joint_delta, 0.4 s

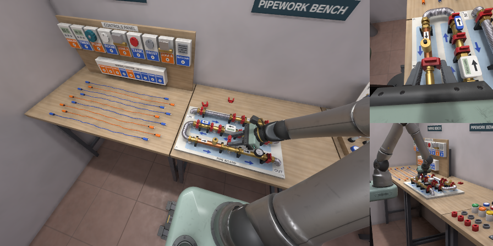R joints 50 27 35 134 42 46 41, 381 44 121, 1 71 -70, 100 -3 -2, 39. Torso joints 525. Base. Camera 3 170 707, 57 16 -81, 27 -96 0

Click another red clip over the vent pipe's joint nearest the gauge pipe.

R531541507511518507430461 B500500500
